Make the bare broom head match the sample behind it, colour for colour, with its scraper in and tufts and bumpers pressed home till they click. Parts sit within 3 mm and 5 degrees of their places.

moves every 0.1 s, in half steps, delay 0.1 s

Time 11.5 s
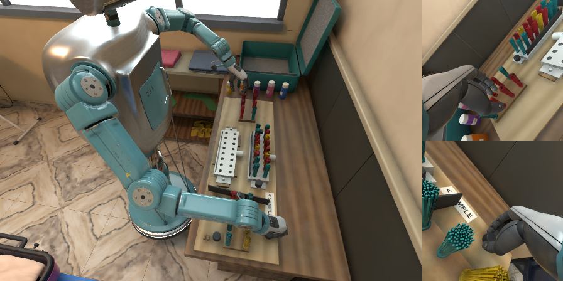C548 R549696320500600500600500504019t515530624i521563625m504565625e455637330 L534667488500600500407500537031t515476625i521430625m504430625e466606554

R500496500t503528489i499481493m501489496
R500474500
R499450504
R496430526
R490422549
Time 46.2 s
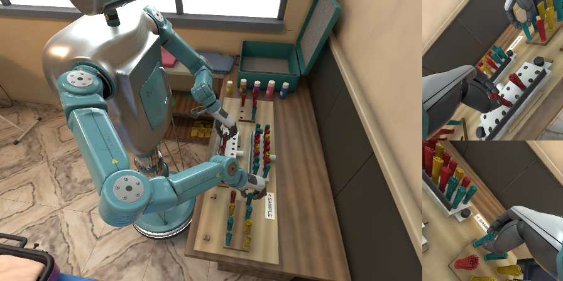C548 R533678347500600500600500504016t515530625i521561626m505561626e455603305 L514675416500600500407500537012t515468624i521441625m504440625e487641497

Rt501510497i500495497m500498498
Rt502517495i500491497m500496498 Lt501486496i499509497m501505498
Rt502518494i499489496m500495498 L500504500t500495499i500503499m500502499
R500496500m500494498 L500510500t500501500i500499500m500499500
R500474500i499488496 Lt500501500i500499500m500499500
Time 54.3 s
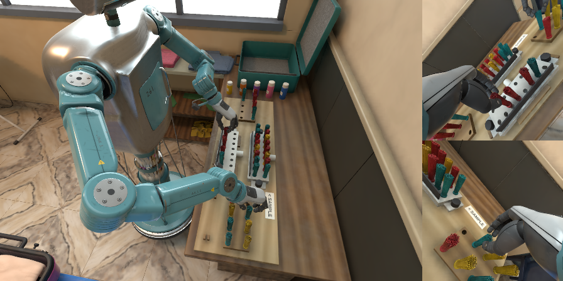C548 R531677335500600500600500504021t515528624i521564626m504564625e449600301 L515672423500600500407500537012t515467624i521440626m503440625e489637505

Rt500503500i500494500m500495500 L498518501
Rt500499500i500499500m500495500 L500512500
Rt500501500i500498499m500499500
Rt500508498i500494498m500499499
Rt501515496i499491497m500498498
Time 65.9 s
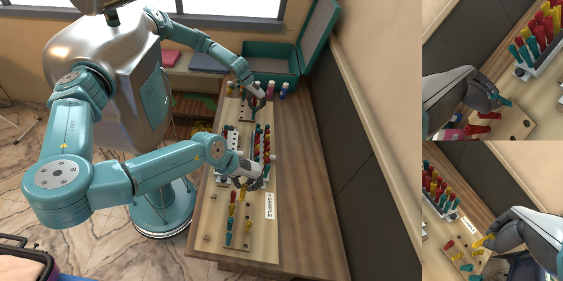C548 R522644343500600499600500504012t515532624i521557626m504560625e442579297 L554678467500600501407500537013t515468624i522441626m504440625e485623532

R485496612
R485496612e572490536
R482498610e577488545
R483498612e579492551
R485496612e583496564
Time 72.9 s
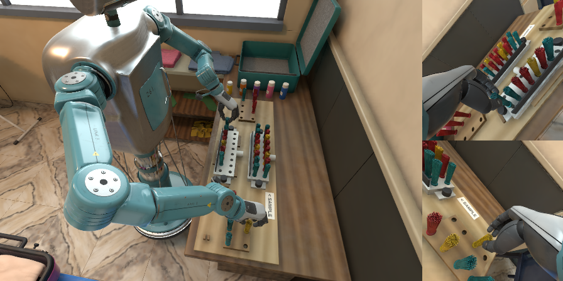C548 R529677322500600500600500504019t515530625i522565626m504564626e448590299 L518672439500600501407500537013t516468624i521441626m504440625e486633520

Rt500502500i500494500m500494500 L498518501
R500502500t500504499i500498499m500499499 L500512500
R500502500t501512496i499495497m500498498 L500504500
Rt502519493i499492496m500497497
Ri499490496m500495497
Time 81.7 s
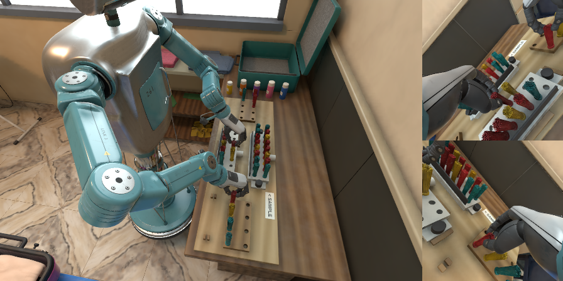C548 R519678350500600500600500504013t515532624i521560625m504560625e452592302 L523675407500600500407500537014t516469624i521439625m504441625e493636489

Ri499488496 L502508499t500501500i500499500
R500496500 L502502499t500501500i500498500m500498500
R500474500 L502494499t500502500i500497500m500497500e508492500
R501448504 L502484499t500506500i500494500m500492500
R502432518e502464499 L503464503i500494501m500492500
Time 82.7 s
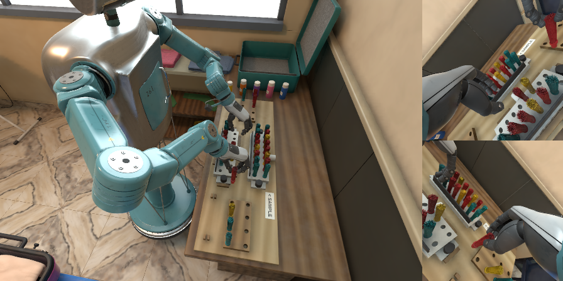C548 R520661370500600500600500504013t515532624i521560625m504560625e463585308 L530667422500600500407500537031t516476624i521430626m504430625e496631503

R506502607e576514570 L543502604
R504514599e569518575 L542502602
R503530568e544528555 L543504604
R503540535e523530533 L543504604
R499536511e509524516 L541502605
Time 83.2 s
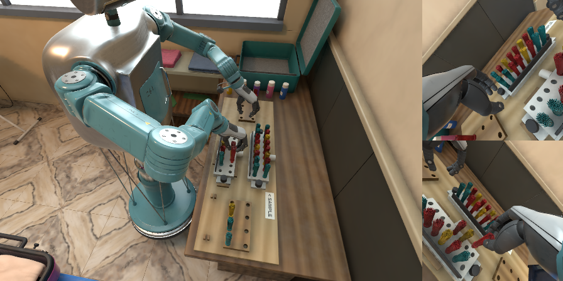C548 R521666391500600499600500504013t515532624i521560625m504560625e478590324 L542667450500600500407500537031t516476624i521430626m504430625e490623527

R499524503e501518504 L543502604
R502514499 L543502604
R501508497 L543504604
R499502498 L543504604
L542504600
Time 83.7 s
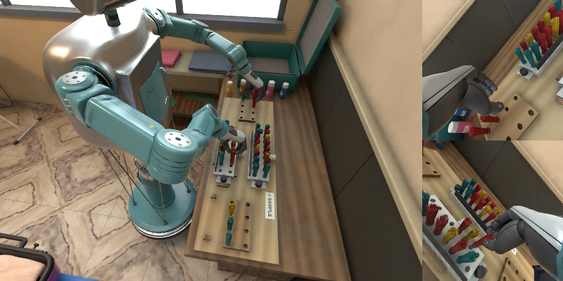C548 R521670391500600500600500504013t515532624i521560625m504560625e478593325 L553668479500600500407500537031t516476624i521430626m504430625e482613542

L533510578
L521516554
L511518528
L505516511
L501510502
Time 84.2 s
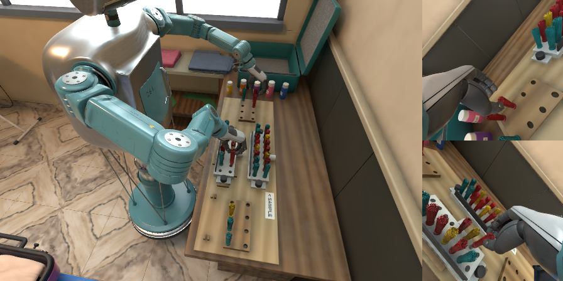C548 R521670391500600500600500504013t515532624i521560625m504560625e478593325 L558671492500600500407500537031t516476624i521430626m504430625e479611545

L500504500
hold
hold
hold
R498504501 L497516499t500494500i500506500m500505500
R496508501 L497530499
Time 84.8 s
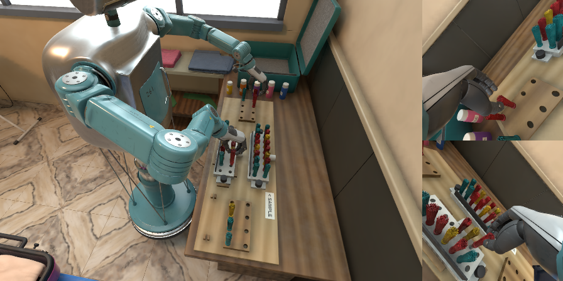C548 R521670391500600500600500504013t515532624i521560625m504560625e478593325 L558674492500600500407500537028t516475624i521432626m504432625e479612544

R498512501 L497530499i500507500m500505500
R500512500 L498520501t499496500i500507500m500505500
R500516500 L500510500501502497500t499496500i500507500m500505500
R500518500 Lt500495500i500507500m500506500
R500514500 L498502501500500500500t500497499i499504499m500501499
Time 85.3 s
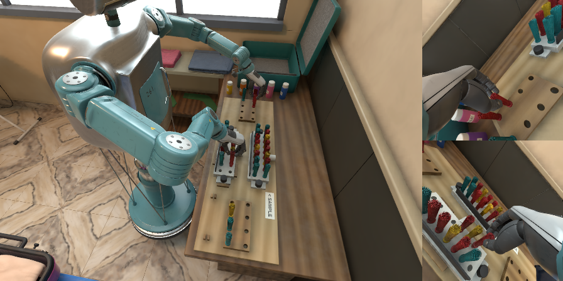C548 R521674391500600500600500504013t515532624i521560625m504560625e478596325 L558678491501600500407501538015t515470625i522441627m504439626e479613543

Lt501489497i499507497m500502498
Lt502482494i499510495m501504497
Lt502480493i499512495m501506498
Rt500513496i500491497m500495498 Lt502486496i499509497m500504499
R500504500t500504499i500497499m500498500 Lt501488496i499508497
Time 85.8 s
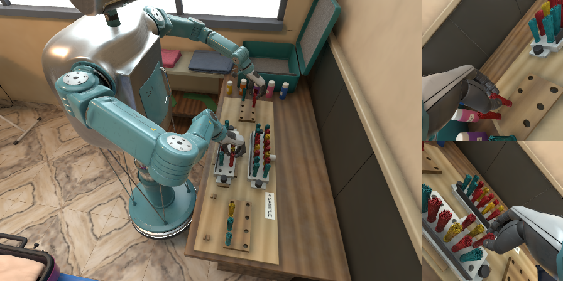C548 R521674391500600500600500504013t515532624i521560625m504560625e478596325 L558678492501600500407500537012t515468624i521442625m504439625e479613544

R500508500t500499500i500501500m500501500 L500496500
R500508500t500499500m500501500 L500476500
R503502501t500499500i500502500m500502500 L501452497
R503494501t500498500i500502500m500503500 L495434483e505472509
R502484499t500494500i500507500m500507500 L485432465
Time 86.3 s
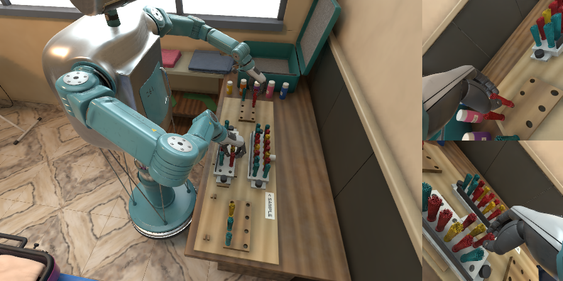C548 R521675392500600500600500504018t515529624i522563626m504562626e478597326 L558669490501600500407501537013t514468624i521442625m504439625e479610545

R501464497t500493500i500507500m500508500 L473456439
R500450487t500496500m500505500e495462485 L464482417t502486496i500509497m501505498
R497462451e472464458 L460494406t502488496i500508497
R492484413e446472433 L459496404t502486496i499509497
R489498392e431480427 L459496404t503484495i499510496m500506497
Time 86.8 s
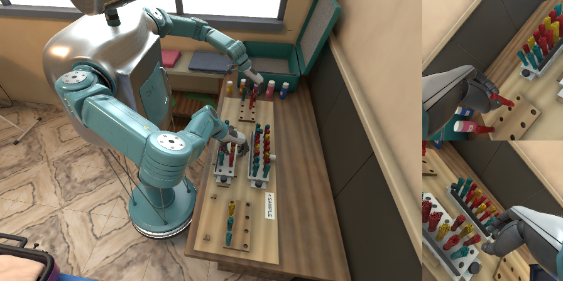C548 R520667381501600500600499504031t515524624i522569626m504569626e472589317 L548663469501600500407501537013t515468624i521442625m504439625e484614539

R490502388 L459496404t503482494i499511496
R491506390 L460496406
R491506392 L460496406
R491506390e426486458 L458498406
R490506394 L458498406t502488497i499508498m500504499
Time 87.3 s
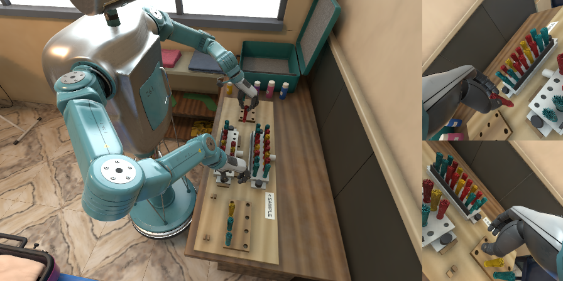C548 R518668354500600500600500504031t515524624i522570626m504569626e455587303 L538662446501600500407501537012t515468624i521442625m504439625e491622526

R493512416 L460498406e527524418
R495518445e464514486 L460500406i499508497e524520415
R499518469 L460502406t502487496i499509496m501505498e518520411
R498516486 L460506412t502485495i499510496e511520415
R499510498 L473522439t502487496i500508497e499518444
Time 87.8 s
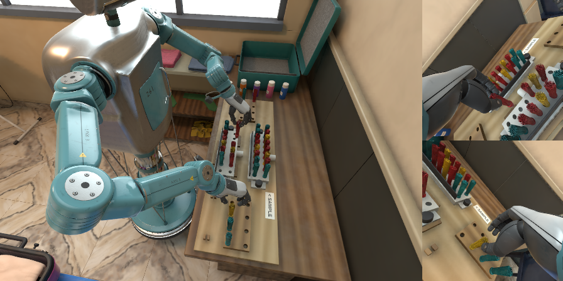C548 R516672337500600500600500504031t515524624i522570626m504569626e442588297 L526662418501600500407500537012t515468624i521442625m504439625e498630499

L487536471t502485495i500510497
L496536493t502487496i500508497
R500500500 L500524500t502488496
L500514500
hold
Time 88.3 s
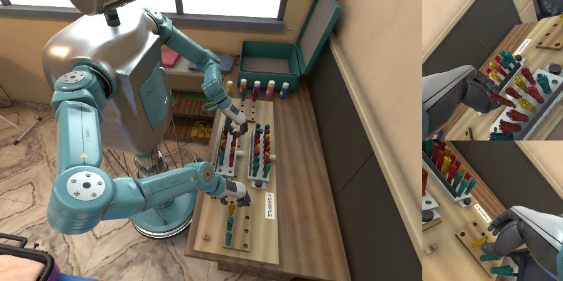C548 R516672337500600500600500504031t515524624i522570626m504569626e442588297 L524670414500600500407500537012t515468624i522442625m504439625e496633496

L500502500
hold
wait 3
R502516499t500505500i500494500m500494500 L501504502
R502532499 L502508506
R502530499t500505500i500494500m500494500 L501512504
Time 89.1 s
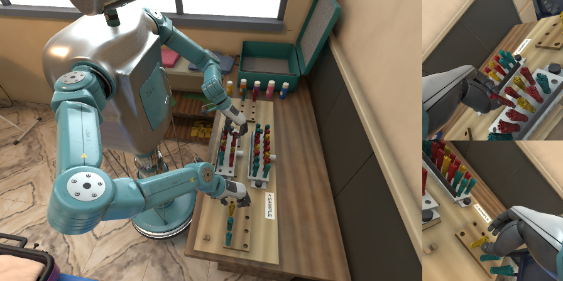C548 R517674337500600500600500504029t515525624i522568626m504568626e442589297 L524670414501600500407501537012t515468624i522442625m504439625e496633496

R500518500t500504500i500494499m500494499 L501512502
R500508500t500504500i500494500m500494500 L497516497504500499500
R500504500t500504500i500495500m500495500 L496518495505500496500
R500502500t500503499i499499499m500500499 L498512494505500496500
Rt501510497i499496498m500498498 L499504498502500499500
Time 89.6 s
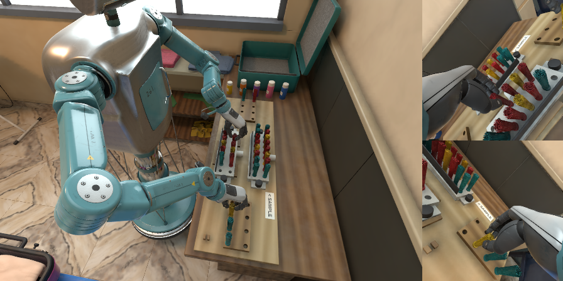C548 R517678337500600500600500504015t515529625i522560626m504559626e444591298 L524674414502600502407501537012t515468624i522442625m504439625e495634495

Rt502517494i499491496m500496497
Rt501517494i499489496m500494497
Rt501516495i499488496 Lt502491497i499505498m500504498
Rm501494498 L500506500t501497499i500502499m500501499
R500496500 L500510500t500501500i500499500m500499500
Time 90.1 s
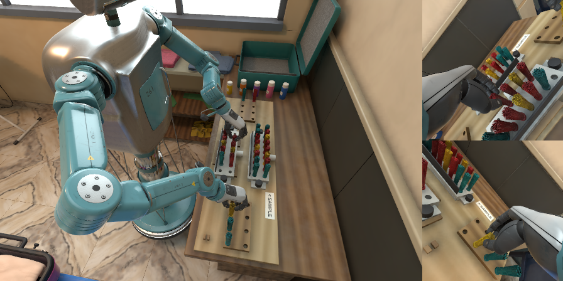C548 R517678337500600500600500504013t516532624i521560625m504560625e444591298 L524675414502600503407501537013t515468624i522442625m504439625e495634495

R500474500 Li500499500m500498500
R501450502 Lt500501500i500498500m500498500
R500430515 L501494497t500502500i500498500m500498500
R504422534501500502500 L504484499t500506500i500493500m500495500
R508432560e528470510 L504466501t500506500i500491500m500494500
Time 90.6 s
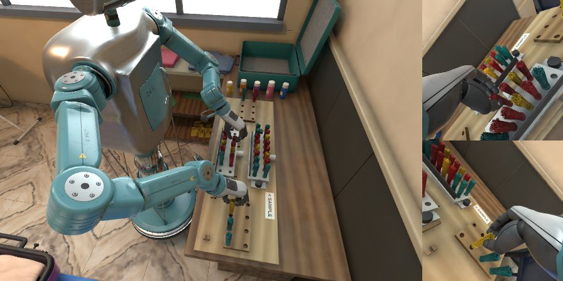C548 R517666340501600500600499504013t516532624i521560625m504560625e442586297 L524675414502600503407501537019t515471624i522439625m504436625e495634495

R509448583e550478520 L505452509i499493500
R510456593e564484530 L518460543i499496500
R511456595e568482535 L531480578
R511456597e569476539 L538494595
R511456595e569478546 L539502599498500501500
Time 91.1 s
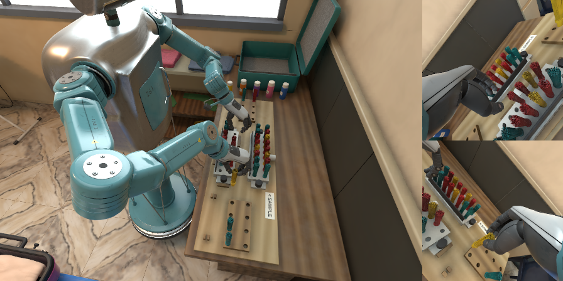C548 R519652362500600500600500504013t516532624i521560625m504560625e458580305 L529666425502600503407501537031t515476624i521430625m504430625e496629508

R510456593e570476556 L539502597
R511460595e567476561 L539502597e476464585
R511470597e569484573 L539502599
R511484601e566490576 L540502601499500503500
R511494603e562496585 L539504599499500503500
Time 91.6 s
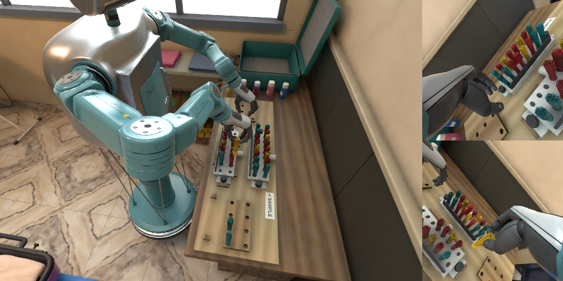C548 R522643389500600500600500504013t516532624i521560625m504560625e477575322 L540667452502600502407501537031t515476624i521430625m504430625e489620531

R513498603 L539502599
R511502603 L537504597
R510506600 L539504597498500501500
R508532579e532524576 L541502598
R507562556e523536560 L539502599
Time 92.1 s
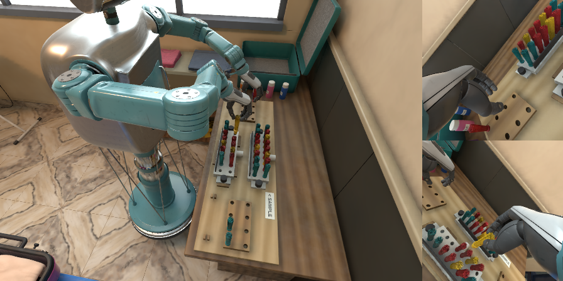C548 R525643416499600500600501504013t516532624i521560625m504560625e489578346 L550668479501600501407500538031t515476624i521430625m504430625e480610544

R504584534t500516495e514552544 L539500597
R502592520e506560532 L537500593
R499582509e502552518 L530512575
R499564503e500542513 L520520550498500501500
R502542499e499526504 L510518526
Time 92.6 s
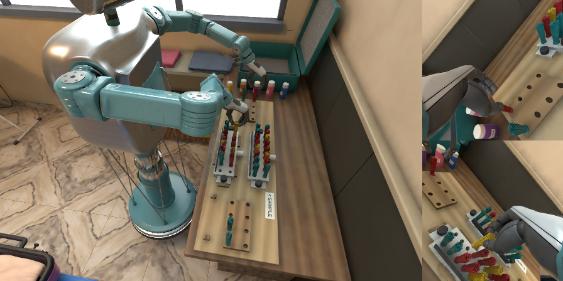C548 R526665423499600500600501504013t515532624i521559625m504560625e491591354 L560670502501600500407500538031t515476624i521430625m504430625e477606548

R501524497 L503514510
R499512498 L501510502
R500506500 L500506500
R500504500
hold
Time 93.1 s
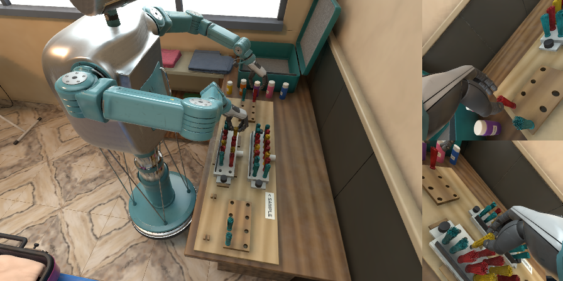C548 R526670423500600500600500504013t515532624i521559625m504560625e491594355 L561673504500600500407501538031t515476624i521430625m504430625e477606548

hold
hold
hold
L498514501500498500500t500495500i500505500m500505500
R499504498 L498526501
R499508498 L498528501i500505500m500505500
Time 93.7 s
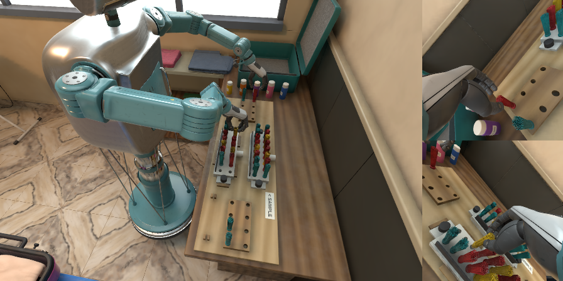C548 R526670423500600500600500504013t515532624i521559625m504560625e491594355 L560675504500600500407500537026t515474624i521433625m504433625e477608547

R499512498 L500520500t500497500i500505500m500505500
R500518500 L500510500501500502500t500497500i500505500m500505500
R498520501 Lt500497500i500505500m500505500
R498512501 L500500500t500501500i500501500m500505500
Lt500499500i500501500m500501500
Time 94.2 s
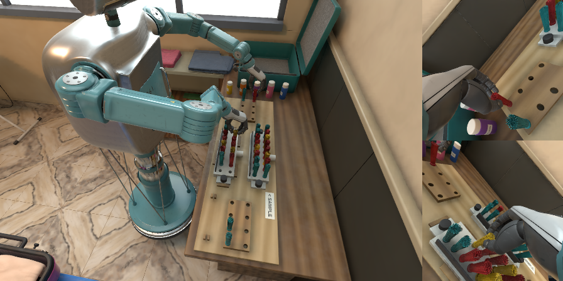C548 R526674423500600500600500504013t515532624i521559625m504560625e491596355 L560678504500600500407500537016t515470624i521439626m504439625e478609547

Lt500492498i500505498m500501499
Lt501485496i499509497m500503498
Rt500512497i500492497m500495498
R502506499t500504499i500497499m500498499 Lm500504498
R502510499t500499500i500501500m500501500 L500496500i500509497
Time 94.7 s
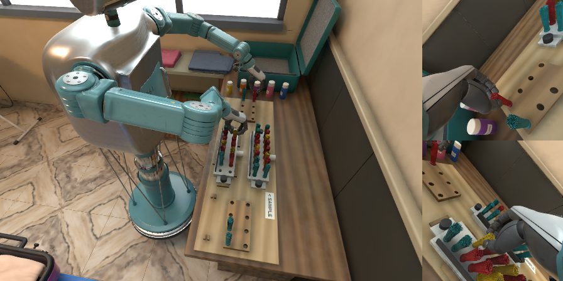C548 R526675423500600500600500504013t515531624i521559625m504560625e490597355 L560678504500600500407500537014t515469624i521440625m504440625e478609547

Ri500502500m500502500 L500474500
Rt500499500i500502500m500502500 L499450496
R502494499t500498500i500502500m500502500 L490444474
R502484499t500494500i499507500m500507500 L477450446
R501464497t500494500i500507500m500507500 L465468423
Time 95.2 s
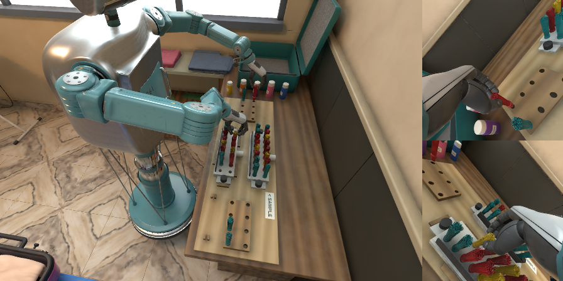C548 R526675423500600500600500504019t515529624i521563625m504563625e491597355 L559668500500600500407500537013t515469624i521440625m504441625e477605548

R499452490t501496500e502464485 L459488408t501486496i499509497m501504498
R495462456e495462456 L457496402500500500500t501484495i499511496m501505498
R491480417i500501500m500501500e481470420 L457498402t501483495i499512496
R488494395e469484407 L456498400m500506498
R487498393e463482407 L456496400
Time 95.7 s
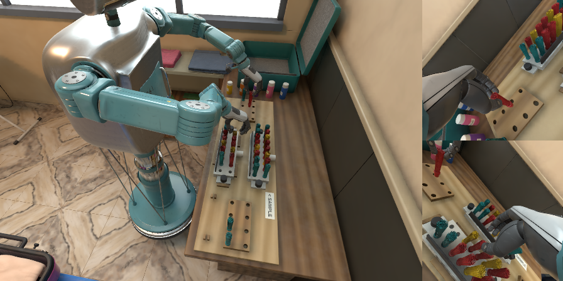C548 R525666410500600500600500504031t515524624i521569625m504570625e487589340 L548665475500600500407500536013t515468624i521441625m504441625e482612542

R486500395e456484411 L455496403e533532452
R486502395e448488414 L458496404e535534445
R486502395e441488418 L457496402e535536437
R486504393e436488424 L454498401e534538429
R487504393e432488429 L457498402
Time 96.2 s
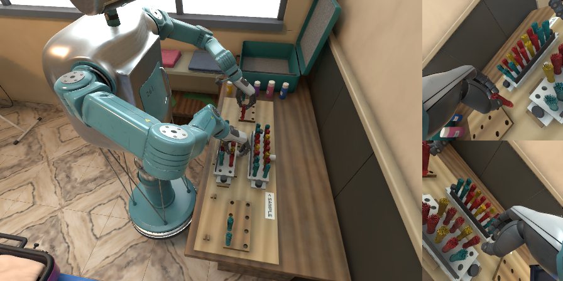C548 R521667382500600500600500504031t515524624i521570625m504570625e472585316 L536664449500600500407500536013t515469624i521441625m504441625e491622526

R486504395e427490435 L459502408
R486504395e420500439 L467510429
R486504395e416508445 L479520454
R486504395e414512452 L489524478
R488504395e417510461 L498522494
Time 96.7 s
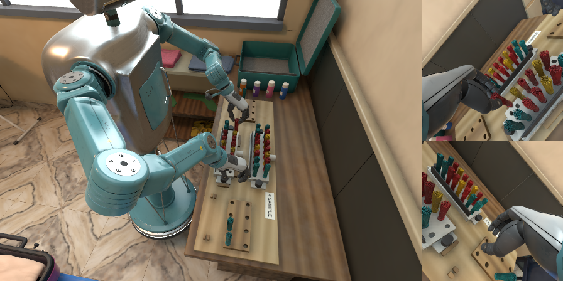C548 R518668353500600500600500504031t515524624i521570625m504570625e450585300 L527667430500600500407500536013t515469624i521441625m504441625e495629511

R488504395 L500514500
R487506399 L500508500
R490512419e452508486
R493516445
R497518471
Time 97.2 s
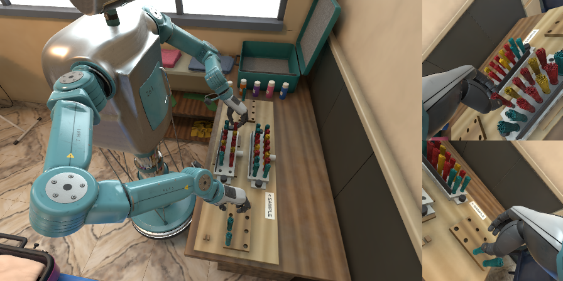C548 R514670328500600500600500504031t515524624i521570625m504570625e434587295 L527670430500600500407500537013t515469624i521441625m504441625e494630511

R499514490
R499510498
hold
hold
R500500500
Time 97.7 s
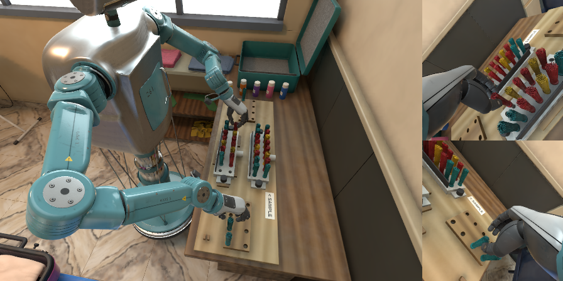C548 R514673325500600500600500504031t515524624i521570625m504570625e435588295 L527670430500600500407500537013t515469624i521441625m504441625e494630511

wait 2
R502514499t500504500i500495500m500495500 L500504500
R501528497 L498508501
R502528499t500504500i500495500m500495500 L498510501
R500520500t500503500i500495500m500495500 L500512500
Rt500503500i500495500m500495500 L500516500
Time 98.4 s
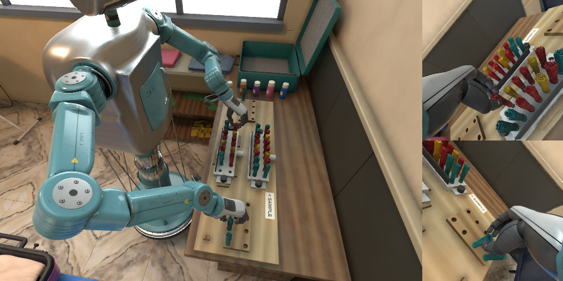C548 R515678325500600500600500504021t516528624i521563625m504564625e437590295 L527672430500600500407500537013t515469624i521441625m504441625e493630512

Rt500503500i500495500m500495500 L497518499
R500500500t500504500i500495500m500495500 L499512498t502483494
Rt499500500i500499500m500499500 L500504500
Rt500507498i500496498m500498498
Rt501514496i499492497m500496498
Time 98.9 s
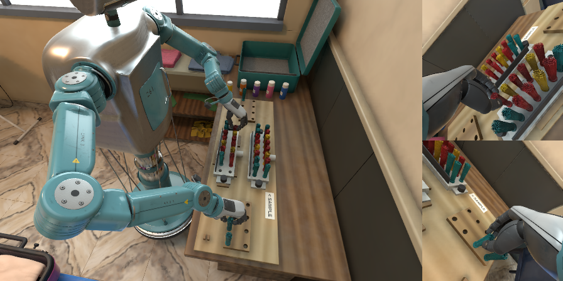C548 R514678325500600500600500504016t515529624i521559625m504560626e437590295 L527674430500600500407500537013t515468624i521441625m504441625e493631511

Rt502519494i499489496m500494497 Lt501487496i499509497m501504498
L500506500t500496499i500503499m500502499
R500496500t501512497i500492497m501495498 L502510499t500501500i500499500m500499500
R500476500 Lt500501500i500499500m500499500
R501452502 Lt500501500i500498500m500498500
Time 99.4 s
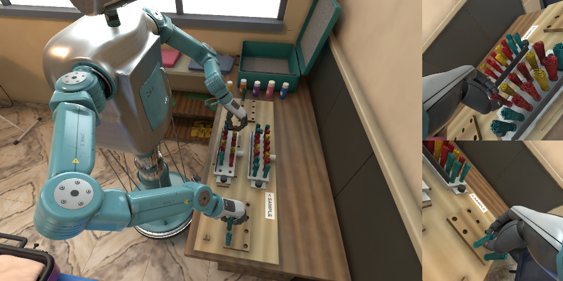C548 R515676325500600500600500504013t516531624i521558625m504559625e436589295 L527676430500600500407500537016t515470624i521439626m504439625e492632511

R499434517 L500494500t500502500i500498500m500498500
R497430537 L502484499t500505500i500493500m500492500
R493452565t501513496m500495498e511484503 L503464503t500507500i500492500m500492500
R492478588i499493498e537494510 L506450513t500504500
R492490601t501514496i499492497e553502515 L513462548t500501500
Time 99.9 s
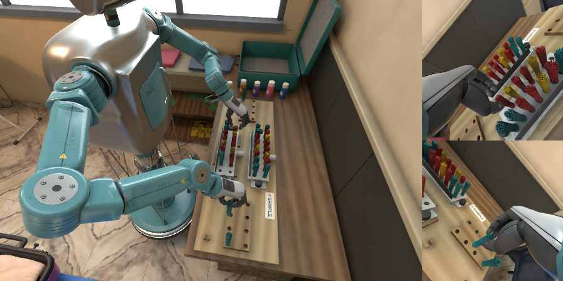C548 R513662338500600500600500504013t516531624i521559625m504559625e436585295 L528669431500600500407500537031t515477624i522431626m504431625e494629512

R490492604t501516495i499490497m500494498e558506518 L521482588
R490490604t501517494i499489496m500493497e567506525 L525496607
R490490604e573506532 L526502609
R492492601e577508539 L525504607
R492498601e583512552 L528502609
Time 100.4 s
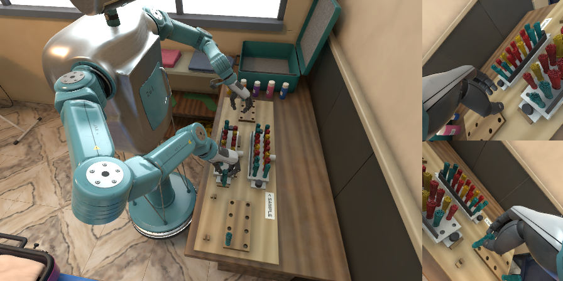C548 R511660366500600500600500504013t516531624i521559625m504559625e455587303 L534667457500600500407500537031t515476624i522430626m504430625e485618535

R489506600e581520558 L526504609
R491516593e574526563 L526504609
R494532561e548530548 L528504609
R498542526e520532525 L528504609
R498538507t501514496i499491497m501494498e505526511 L525504607
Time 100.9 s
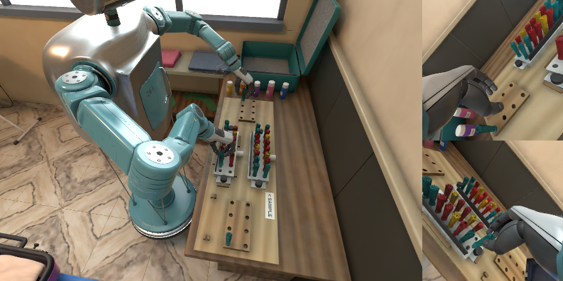C548 R509666385500600500600500504013t516531624i521559625m504559625e471594316 L541668487500600500407500537031t515476624i522430626m504430625e473604551

R498526501t500511497i500492497m500495498e502516506 L524504604
R500512500 L520510584
R500506500m500495498 L513516557
Ri499493498 L507518529
L504516511
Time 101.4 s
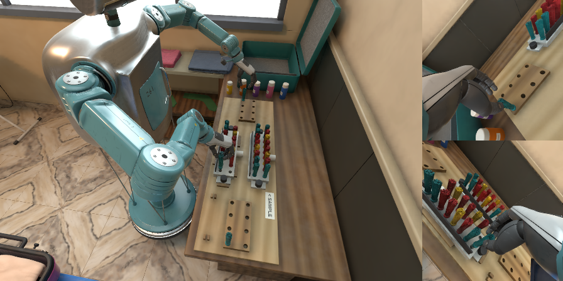C548 R509670385500600500600500504013t515531624i522558625m504559625e471596316 L546671506500600500407500537031t515476624i522430626m504430625e468598555

L501512502
hold
L500502500
hold
hold
R503504501 L498516501t500495500i500506500m500505500
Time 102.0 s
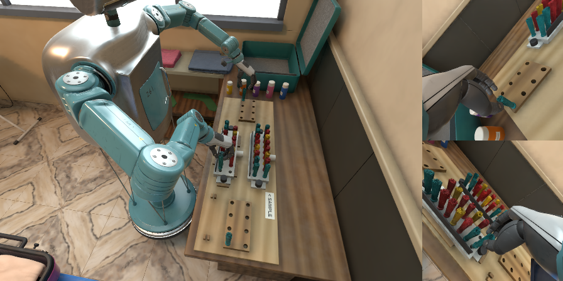C548 R509670385500600500600500504013t515531624i521559625m504559625e471596316 L546672507500600500407500537031t515476624i522430626m504430625e468599555

R503506501 L496530499
R503510501 L496528499i500506500m500505500
R502512499 L498520501t500496500i500506500m500505500
R500516500 Li500506500m500505500
R498518501 L500502500t500497500i500506500m500505500
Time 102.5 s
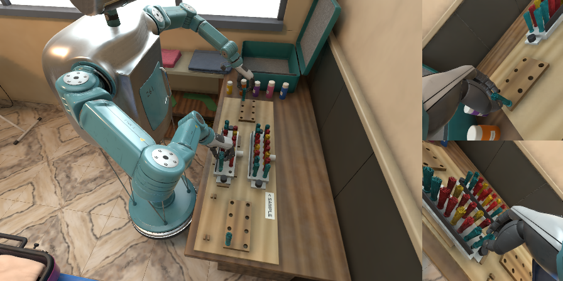C548 R509673385500600500600500504013t515531624i521559625m504559625e471598317 L545678507500600500407500537017t515470624i522439626m504438626e468601554

R498514501 Lt500501500i499502500m500506500
Lt500496499i499504499m500501499
Lt501488497i499507497m500502498
Lt501485496i500508497
Rt501509498i500494498m501496499 Li500508497m501503499
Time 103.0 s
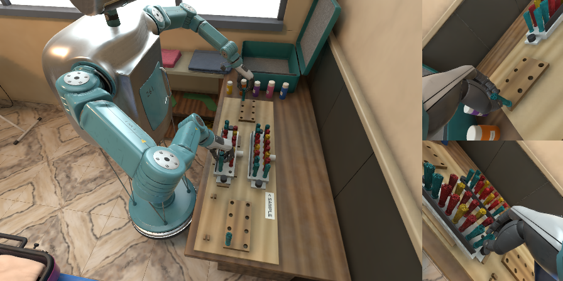C548 R509675386500600500600500504013t515531624i521559625m504559625e471599317 L545678507500600500407500537014t515469624i521441626m504440625e468601554

R500504500t500503499i500498499m500499499 Lt501486496i499510497m501505498
R502510499t500499500i500501500m500501500 L500496500
Rt500499500i500502500m500501500 L500476500
Rt500499500i500502500m500502500 L499452498t502486496
R500492500t500498500i500502500m500503500 L495436485t502485495i500510496
